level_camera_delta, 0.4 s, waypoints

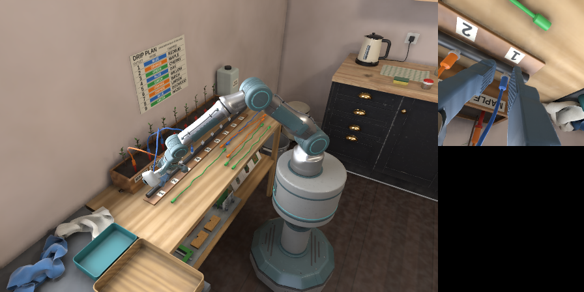R -271 921 958, -38 92 11, -30 -1 -95, 24. Base. Camera 1001, -1 60 80, 100 1 0

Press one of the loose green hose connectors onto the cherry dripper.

R585488520511475466500 B500500500
